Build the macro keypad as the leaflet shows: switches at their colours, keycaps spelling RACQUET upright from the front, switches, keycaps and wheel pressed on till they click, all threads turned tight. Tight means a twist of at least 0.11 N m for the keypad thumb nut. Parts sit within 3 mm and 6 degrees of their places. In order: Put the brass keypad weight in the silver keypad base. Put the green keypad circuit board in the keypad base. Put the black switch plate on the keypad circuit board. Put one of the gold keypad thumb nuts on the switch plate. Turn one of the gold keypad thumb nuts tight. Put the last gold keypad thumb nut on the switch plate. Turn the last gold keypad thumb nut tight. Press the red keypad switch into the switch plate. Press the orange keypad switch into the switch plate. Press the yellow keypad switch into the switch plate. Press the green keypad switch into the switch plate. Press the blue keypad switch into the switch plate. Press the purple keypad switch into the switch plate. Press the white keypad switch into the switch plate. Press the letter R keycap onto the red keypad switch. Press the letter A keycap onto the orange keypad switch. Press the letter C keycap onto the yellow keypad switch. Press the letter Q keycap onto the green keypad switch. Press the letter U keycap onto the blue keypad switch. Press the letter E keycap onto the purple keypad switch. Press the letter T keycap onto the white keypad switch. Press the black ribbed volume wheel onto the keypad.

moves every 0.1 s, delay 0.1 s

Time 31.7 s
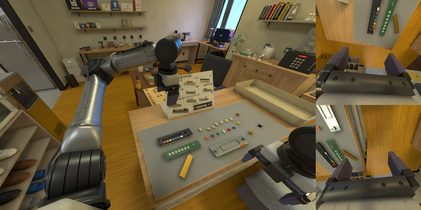C540 R578591273500600500536500407094e580557192 L509567340500600500536500407094e435549360 E569541

hold
B501500503
B503500511
B505500521
B508500532
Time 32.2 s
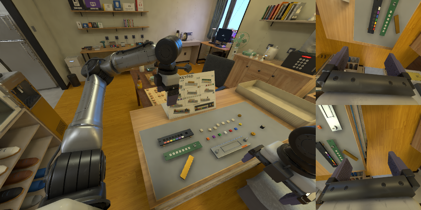C540 R578591273500600500536500407094e580557192 L509567340500600500536500407094e435549360 E569541

B511499542
B513499551
B515499559
B517497565
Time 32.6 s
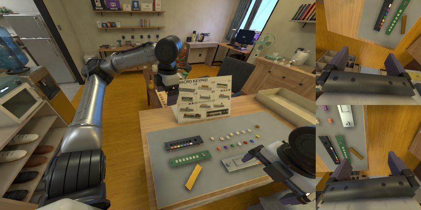C540 R578591273500600500536500407094e580557192 L509567340500600500536500407094e435549360 E569541

B519496570
B520495574
B520494577
B521493579
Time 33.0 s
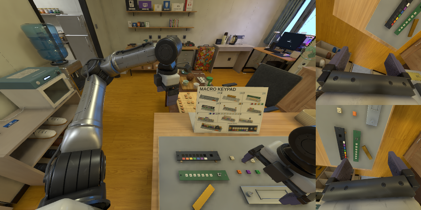C540 R578591273500600500536500407094e580557192 L509567340500600500536500407094e435549360 E569541

B520491578
B518490575
B517490572
B515490568
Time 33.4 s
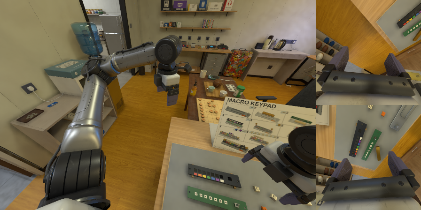C540 R578591273500600500536500407094e580557193 L509567340500600500536500407094e435549360 E569541

B513490562
B511491554
B509492545
B506493537
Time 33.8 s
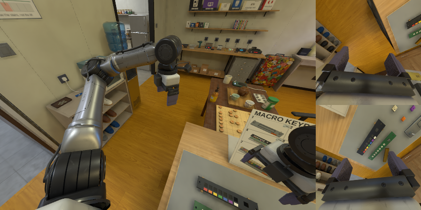C540 R578591273500600500536500407094e580557192 L509567340500600500536500407094e435549360 E569541

B504495527
B503497516
hold
hold
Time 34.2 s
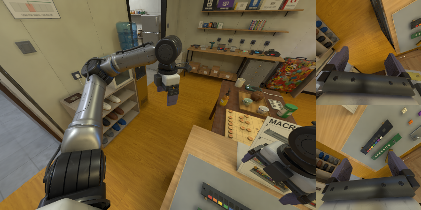C540 R578591273500600500536500407094e580557192 L509567340500600500536500407094e435549360 E569541

hold
hold
hold
hold
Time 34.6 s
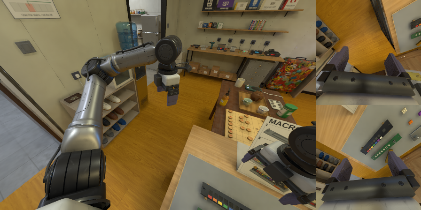C540 R578591273500600500536500407094e580557192 L509567340500600500536500407094e435549360 E569541

hold
E493501
E475504
E448507
E418511
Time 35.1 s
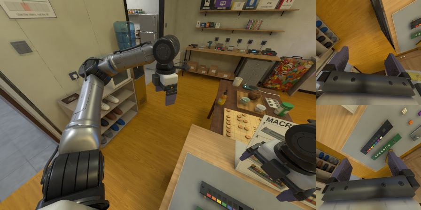C541 R575591278500600500541500409094e582557197 L503567340500600500541500409094e427548356 E566541

E390515
E367519
E350521
E339523
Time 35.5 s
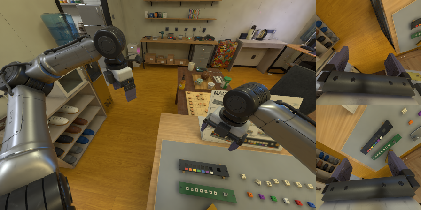C545 R543589307500600500579500438094e587555239 L450565329500600500579500438094e376547308 E538545

E335523
E340522
E353520
E372518
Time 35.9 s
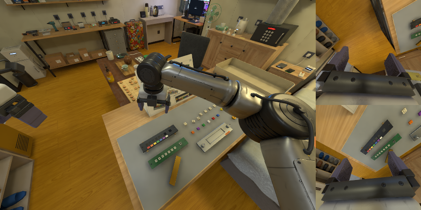C550 R481587317500600500600500505094e559553294 L397563273500600500600500505094e354545209 E497551

E398515
E427510
hold
hold
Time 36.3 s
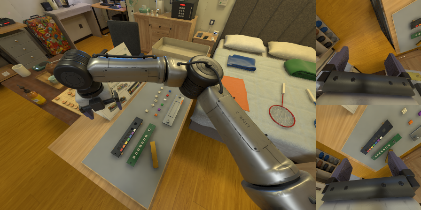C554 R446586302500600500589500546094e526552314 L388562225500600500589500546094e377544149 E472554

hold
hold
hold
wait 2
R509506496500501500460
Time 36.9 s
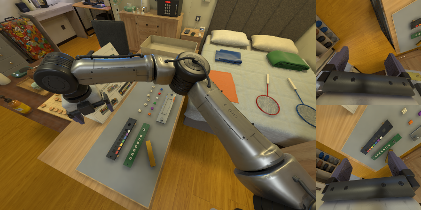C554 R443586300500600500587500550094e523552315 L388562221500600500587500550094e380544145 E470554

R519513491500503500460
R528520486500504500460
R535524483500505500500
R538527481499505500460
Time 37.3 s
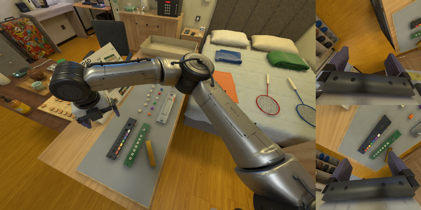C554 R453592295500600501589500546087e532556320 L388562221500600500587500550094e380544145 E470554

R539527481499506500460
R539527481500506499460
R539527481500506499500e525510508
R539528481499506500500
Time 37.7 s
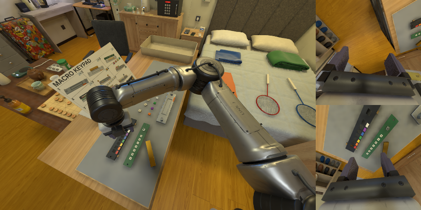C554 R470604287500600501593500538051e544562324 L388562221500600500587500550094e380544145 E470554

R538529481499505500500
R535531482500505499500
R531532484500505499500
R522530489499504500500
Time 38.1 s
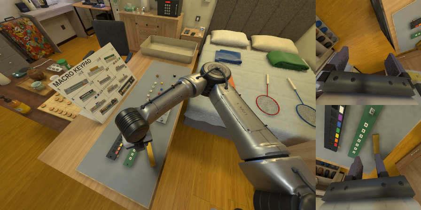C554 R486618279500600501595500530033e553570326 L388562221500600500587500550094e380544145 E470554

R514524494500503500500
R507514497
R502506499
hold
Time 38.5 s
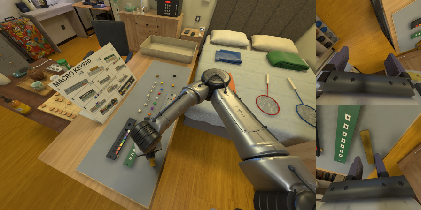C554 R491627276500600500596500526033e555575327 L388562221500600500587500550094e380544145 E470554

hold
hold
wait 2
R500512500
R500525499499499500500
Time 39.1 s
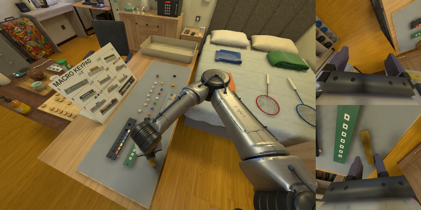C554 R491627276500600500596500526033e555576327 L388562221500600500587500550094e380544145 E470554

R500529498
R500525499e500513499
R500516500
R500506501
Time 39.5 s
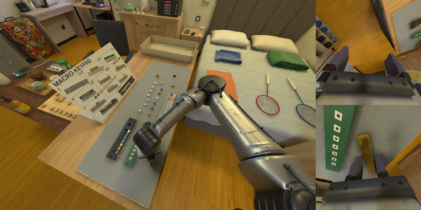C554 R491639276500600499596500527033e555582326 L388562221500600500587500550094e380544145 E470554

hold
hold
R500500500500500500467
hold
hold
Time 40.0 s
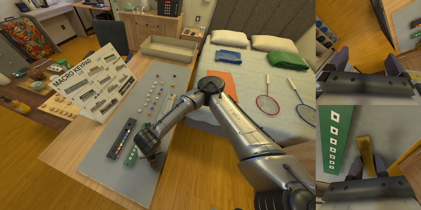C554 R491639276500600499596500527033e555582326 L388562221500600500587500550094e380544145 E470554

hold
hold
hold
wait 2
R500489500
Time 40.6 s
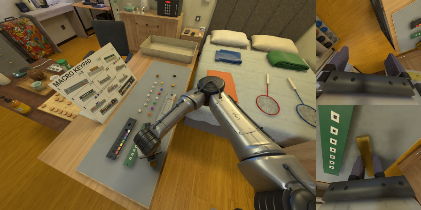C554 R491639276500600499596500527024e555582326 L388562221500600500587500550094e380544145 E470554

R501477501500501500500
R504467508500505500500
R508464517500511500500
R514475529500514500500
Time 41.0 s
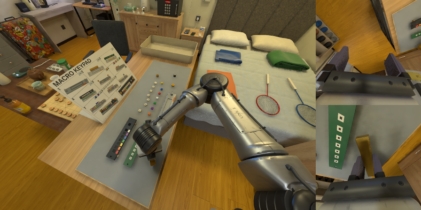C554 R493629278500600499598500522024e560575327 L388562221500600500587500550094e380544145 E470554

R520490539500515499500
R522497544500516499500
R522499544500516500500e542497496
R522500544500516500500e541495495
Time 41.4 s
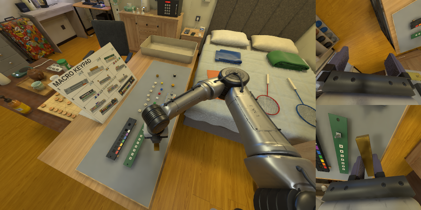C554 R501624295500600499600500498024e579573327 L388562221500600500587500550094e380544145 E470554

R522500544500516500500
R522500544500516500500
R521499542501515500500
R517500534501511500500
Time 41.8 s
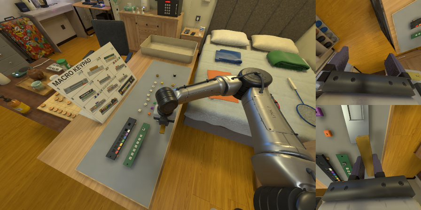C554 R511624315500600498597500474024e593572323 L388561221500600500587500550094e380543145 E470554

R512499525500508500500
R506499514
R502499505
R500499501
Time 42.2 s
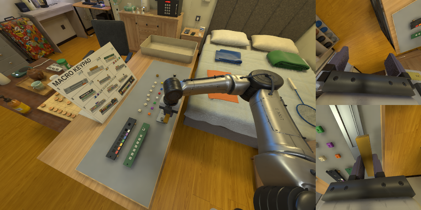C554 R515624324500600499594500465024e597572322 L388562221500600500587500550094e380543145 E470554

hold
hold
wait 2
R500500510
R500500521
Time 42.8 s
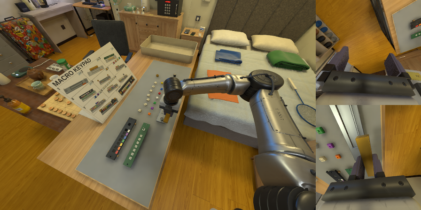C554 R515624324500600499594500465024e597572322 L388562221500600500587500550094e380543145 E470554

R500499532e497498501
R499501539501500500500e494498502
R499508538e491501503
R500515530
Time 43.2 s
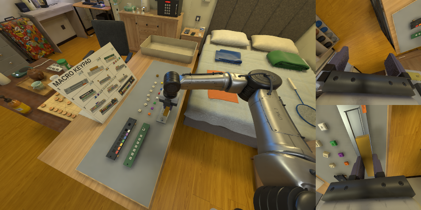C554 R515626339500600499594500465024e595572323 L388562221500600500587500550094e380544145 E470554

R500518517
R500519505
R500516500
R500509500
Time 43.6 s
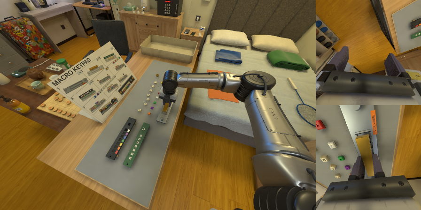C554 R515633345500600499594500465024e593575323 L388561221500600500587500550094e380543145 E470554

R500504500
R500503500
hold
hold
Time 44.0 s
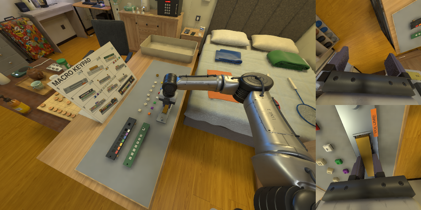C554 R515635345500600500594500465024e593576323 L388561221500600500587500550094e380543145 E470554

R500501500500500500510
hold
hold
hold
hold
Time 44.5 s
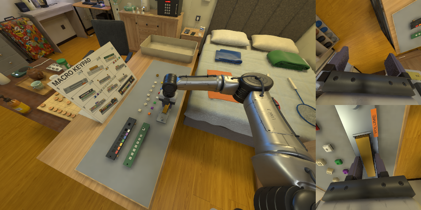C554 R515635345500600500594500465034e593576323 L388561221500600500587500550094e380543145 E470554

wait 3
R500491500500500500515
R500480499
R498471495
R496468488
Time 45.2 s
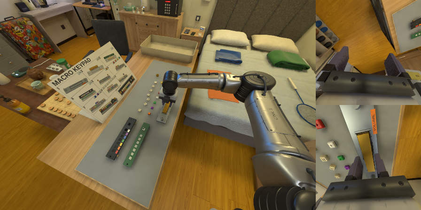C554 R515628344500600500594500465042e594573323 L388561221500600500587500550094e380543145 E470554

R493471478
R491480470500500499500
R491489471
R493495477
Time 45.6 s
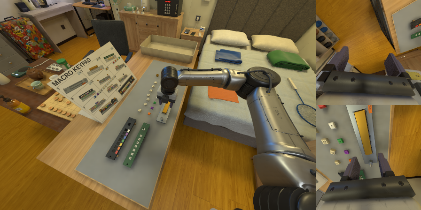C554 R511618333500600500594500465049e592570324 L388561221500600500587500550094e380543145 E470554

R496498486
Re500495500
R500500499
hold
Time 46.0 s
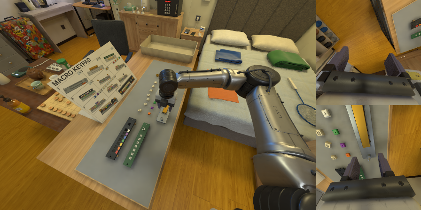C554 R510618329500600500594500465049e592568324 L388561221500600500587500550094e380543145 E470554

hold
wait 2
R493501492
R484502482
R476504473500501500500
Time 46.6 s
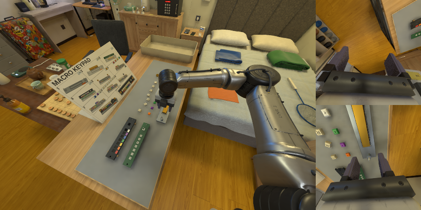C554 R508618327500600500594500465049e588568325 L388561221500600500587500550094e380543145 E470554

R471505468
R469506464
R468505463
R468505463e460501503
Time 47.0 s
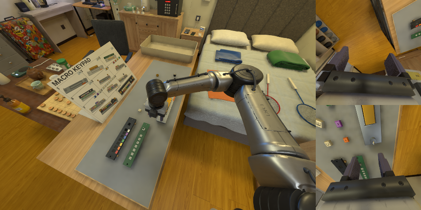C554 R496620312501600500593499464049e574570327 L388561221500600500587500550094e380543145 E470554

R467506463e457501501
R468506463
R470507465
R476507472500501501500
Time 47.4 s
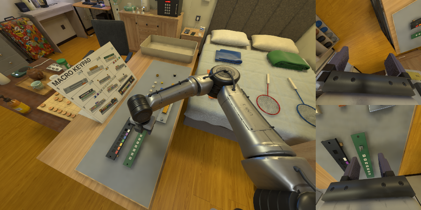C554 R482623296501600500593499464049e554572327 L388561221500600500587500550094e380543145 E470554

R483507480
R491505489
R497502496
hold
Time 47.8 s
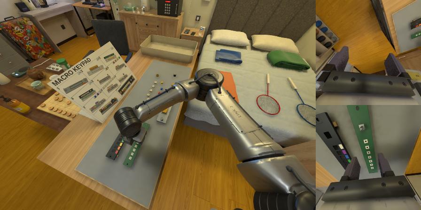C554 R475625288500600500593500463049e548573325 L388561221500600500587500550094e380543145 E470554

R500500500
hold
hold
hold
R500513500500499500500
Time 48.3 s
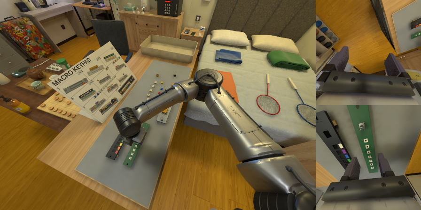C554 R475625288500600500593500463049e548573325 L388561221500600500587500550094e380543145 E470554

R500525500500498500500
R500529499
R500526499e499511499
R500516500e499507499
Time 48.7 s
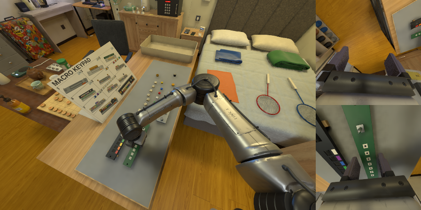C554 R475637288500600500594500465049e547580325 L388561221500600500587500550094e380543145 E470554

R500506501e501503500
hold
R500500500
R500500500500500500460
R500500500500499500460
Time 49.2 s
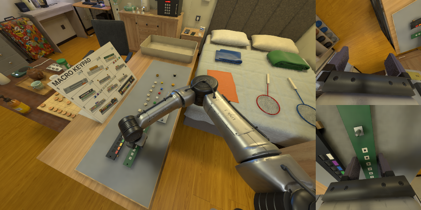C554 R475639288500600500594500465049e547581325 L388561221500600500587500550094e380543145 E470554

R500500500500500500460
R500500500500500500500
R500500500500500500460
R500500500500500500490
R500500500500500500490
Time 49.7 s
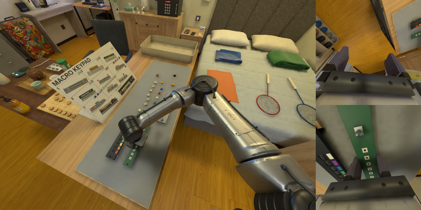C554 R475639288500600500594500465039e547581325 L388561221500600500587500550094e380543145 E470554

R500500500500500500490
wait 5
R500489500
R502478502
R510472509
R521473516
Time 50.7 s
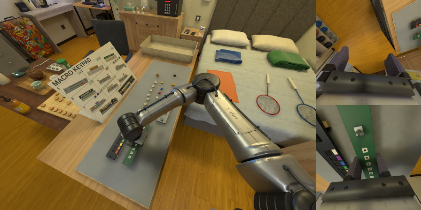C554 R477631290500600500594500465039e550576326 L388561221500600500587500550094e380543145 E470554

R531483523
R536495528e546492504
R538500530
R539500530
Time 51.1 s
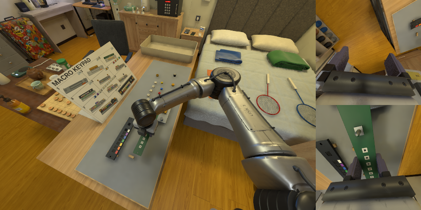C554 R492626301499600500594500465039e569572327 L388561221500600500587500550094e380543145 E470554

R539500531
R538501530
R538501530
R536500528
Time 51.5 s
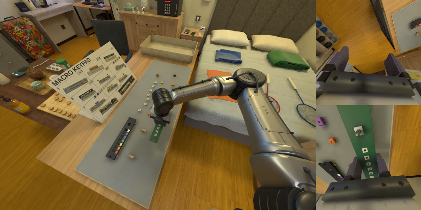C554 R509626315500600500594500465039e590573324 L388561221500600500587500550094e380543145 E470554

R529500523e530495491
R521500517
R512500510
hold
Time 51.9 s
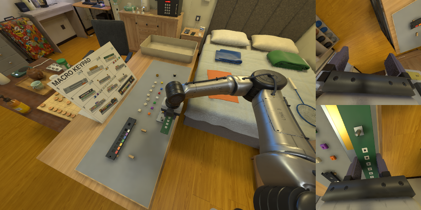C554 R519627322500600500594500465039e600572321 L388561221500600500587500550094e380543145 E470554

hold
R500500500
hold
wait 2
R498500512
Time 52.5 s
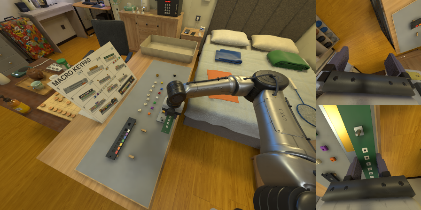C554 R519627323500600500594500465039e600572321 L388561221500600500587500550094e380543145 E470554

R495500526500501499500
R493500538
R493501544
R495504538500500500500
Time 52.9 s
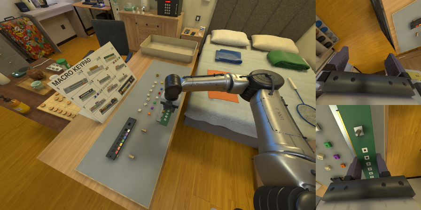C554 R516627338501600499593499464039e596572323 L388561221500600500587500550094e380543145 E470554

R496506527
R498506514
R499505504
R500504500
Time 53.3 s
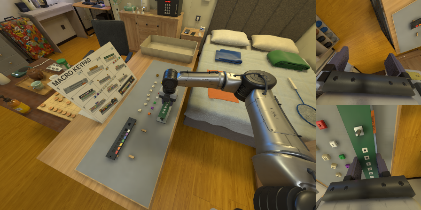C554 R515629345501600499593499464039e593573323 L388561221500600500587500550094e380543145 E470554

R500504499
R500504500
R500504500
R500503500
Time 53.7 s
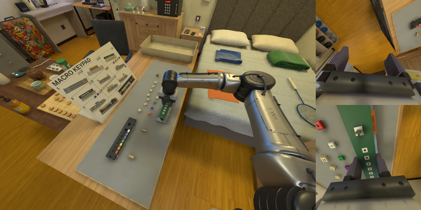C554 R515631345501600500593499464039e593574323 L388561221500600500587500550094e380543145 E470554

hold
hold
hold
R501504500
R501508500e500500500
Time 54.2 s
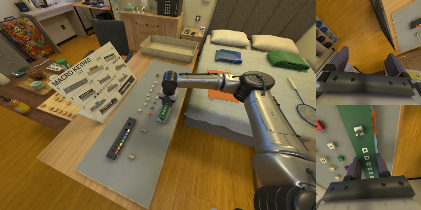C554 R515632345501600500593499464039e593575323 L388561221500600500587500550094e380543145 E470554

R500508499
R500505499
R500503500
hold
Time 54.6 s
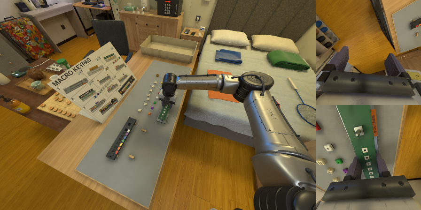C554 R515635345501600500593499464039e593575323 L388561221500600500587500550094e380543145 E470554

hold
R500501500500501500510
hold
hold
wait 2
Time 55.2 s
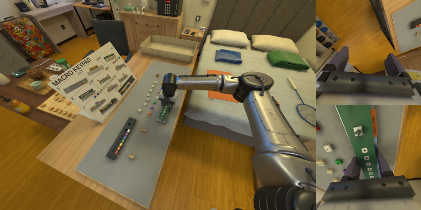C554 R515635345501600500593499464049e593575324 L388561221500600500587500550094e380543145 E470554

hold
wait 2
R500488500500500500506
R499475499
R492469494
